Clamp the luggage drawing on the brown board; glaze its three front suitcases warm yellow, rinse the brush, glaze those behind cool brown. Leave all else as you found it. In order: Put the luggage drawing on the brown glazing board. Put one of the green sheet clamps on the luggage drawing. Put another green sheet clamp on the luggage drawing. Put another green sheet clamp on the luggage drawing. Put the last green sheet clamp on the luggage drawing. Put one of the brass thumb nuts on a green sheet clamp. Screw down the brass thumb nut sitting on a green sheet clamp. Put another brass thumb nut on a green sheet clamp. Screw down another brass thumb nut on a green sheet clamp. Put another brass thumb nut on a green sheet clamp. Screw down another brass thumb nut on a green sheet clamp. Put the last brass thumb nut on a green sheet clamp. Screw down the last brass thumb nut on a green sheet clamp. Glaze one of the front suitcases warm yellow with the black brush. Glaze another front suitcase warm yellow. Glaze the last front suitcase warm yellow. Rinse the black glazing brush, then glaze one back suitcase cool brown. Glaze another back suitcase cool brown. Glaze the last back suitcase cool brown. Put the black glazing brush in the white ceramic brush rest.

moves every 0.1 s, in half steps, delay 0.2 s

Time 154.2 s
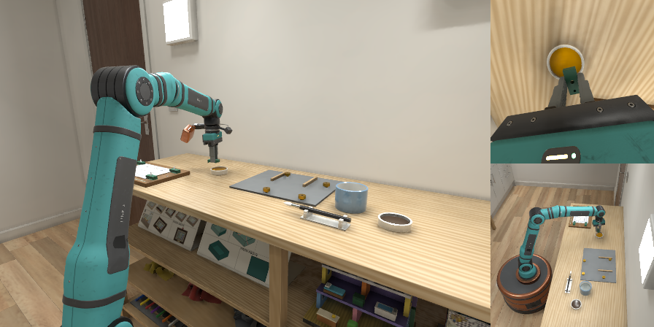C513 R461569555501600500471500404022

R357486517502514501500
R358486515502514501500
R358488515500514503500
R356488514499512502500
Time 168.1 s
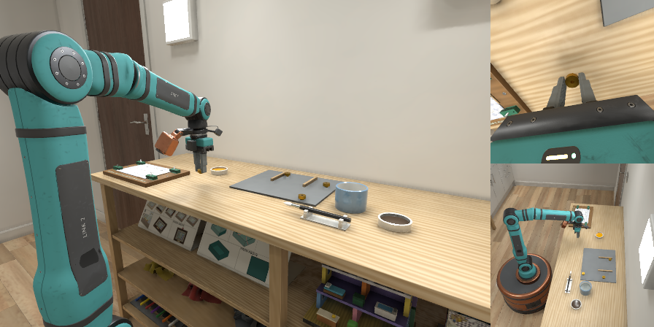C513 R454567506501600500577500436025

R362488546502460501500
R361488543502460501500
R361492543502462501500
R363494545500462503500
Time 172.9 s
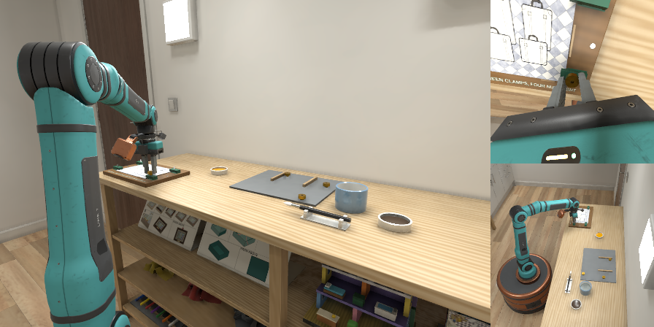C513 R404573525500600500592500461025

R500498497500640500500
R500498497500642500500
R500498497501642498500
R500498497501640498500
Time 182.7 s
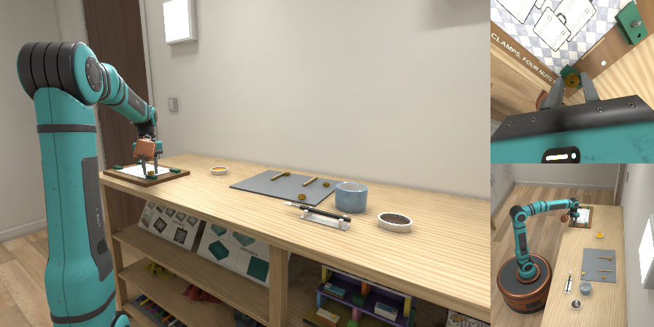C513 R404574525500600500594500533033

R500498497500410500500
R500498497499376502500
R500496497500362500500
R498496499500360500500
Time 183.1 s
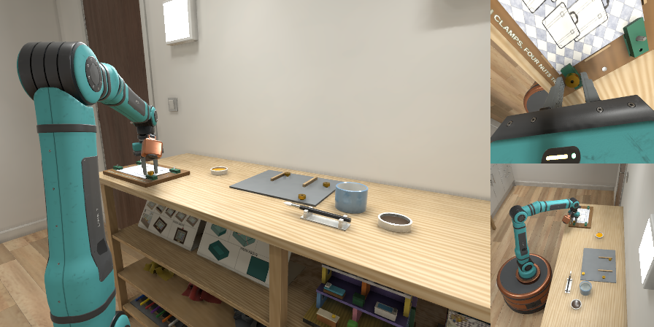C513 R404574525500600500580500560033

R500496497500360500500
R500498497500360500500
R500498497500358500500
R500498497502358501500
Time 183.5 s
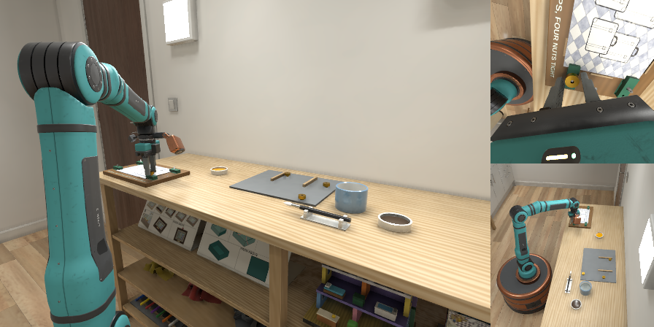C513 R404574525500600499502501600033

R500498497502358501500
R500498497502360501500
R500496497502360501500
R500496497502360501500
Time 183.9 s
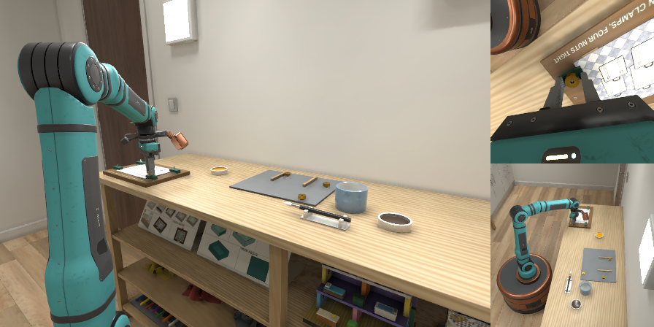C513 R404574525500600500428500569033

R500496497502358501500
R500498497500358500500
R501498498500360500500
R501498498500360500500
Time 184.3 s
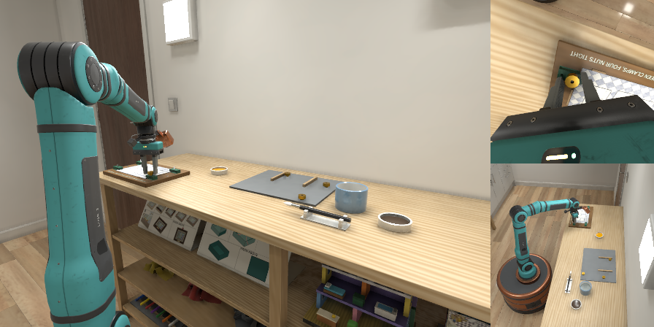C513 R404574525500600500400500504033

R501496498502360501500
R500496497502358501500
R500496497499358502500
R498498499499360502500
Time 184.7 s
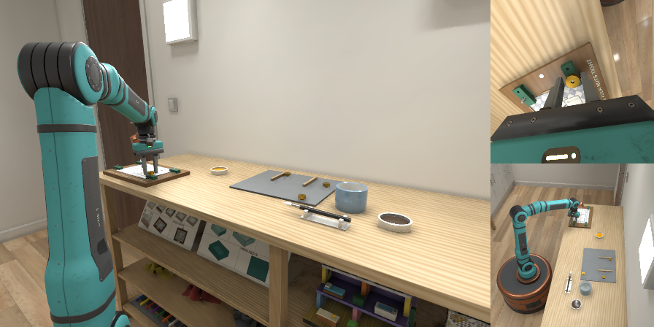C513 R404574525500600500437500423033

R498498499499360502500
R500498497500360500500
R500496497500358500500
R500496497500358500500
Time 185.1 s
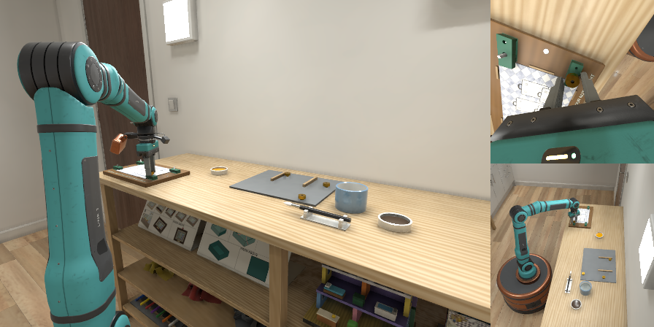C513 R404574525500600500513500401033

R498498499500360500500
R500498497500360500500
R500498497500368500500
R500496497498404499500
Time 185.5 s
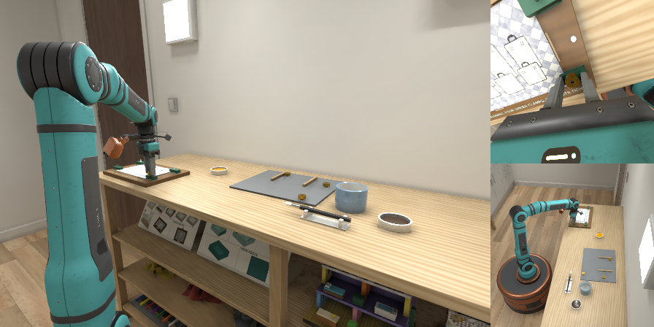C513 R404574525500600500575500434033

hold
hold
R500498497500496500467
hold
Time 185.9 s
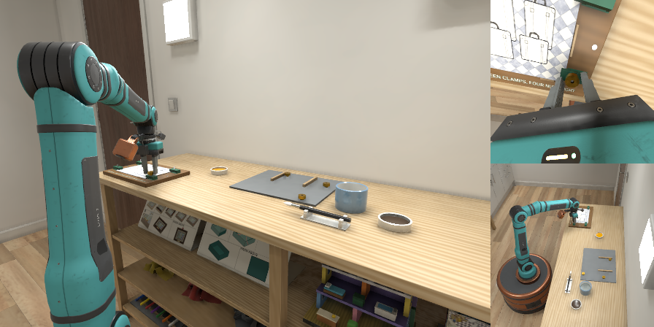C513 R404574525500600500598500481033

hold
hold
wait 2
R500498497500546500500
R500498497500592500500
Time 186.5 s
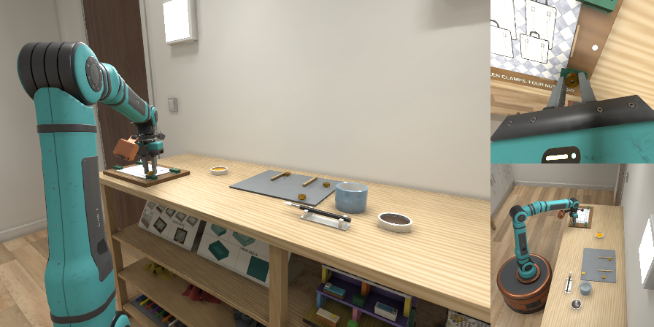C513 R404574525500600500598500481025

R500498497500628500500
R500498497500638500500
R500498497500640500500
R500498497500640500500
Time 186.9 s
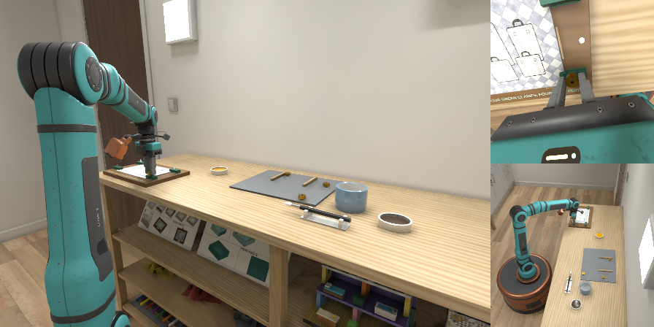C513 R404574525500600500577500436025

R500498497500640500500
R500498497500642500500
R500498497501642498500
R500498497501642498500
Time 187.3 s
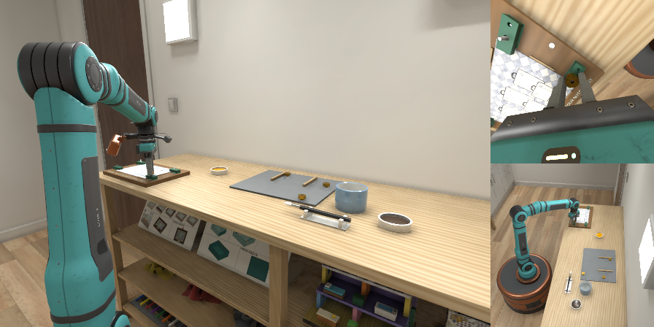C513 R404574525500600500495500400025

R500498497500640500500
R500498497500640500500
R500498497500640500500
R500498497501642498500
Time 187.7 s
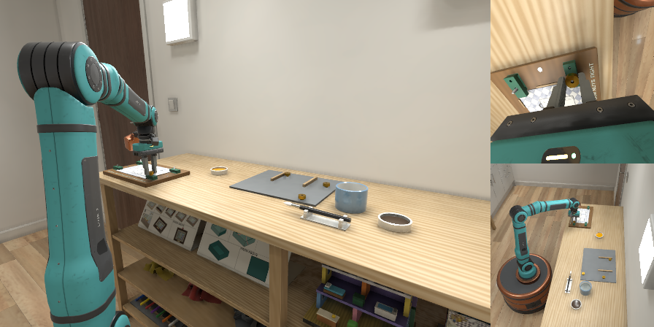C513 R404574525500600500424500435025

R500498497501642498500
R500498497500642500500
R500498497500640500500
R500498497500640500500
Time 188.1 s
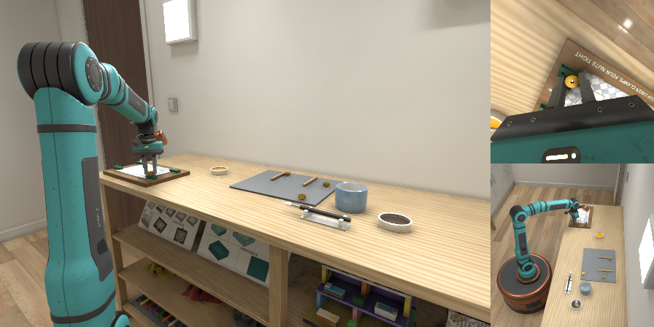C513 R404574525500600500401500512025

R500498497498640499500
R500498497498642499500
R500498497498642499500
R500498497498642499500
